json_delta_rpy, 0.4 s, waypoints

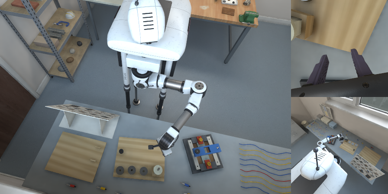R 610 224 128, 1 1 -100, -80 -61 -1, 48. Base. Camera 888 141 1284, -48 -8 -87, -22 98 3

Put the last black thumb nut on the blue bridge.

{"arm": {"position": {"x": 28.8, "y": -153.8, "z": -27.9}, "rotation": {"roll": 0.0, "pitch": 0.0, "yaw": 25.2}}}
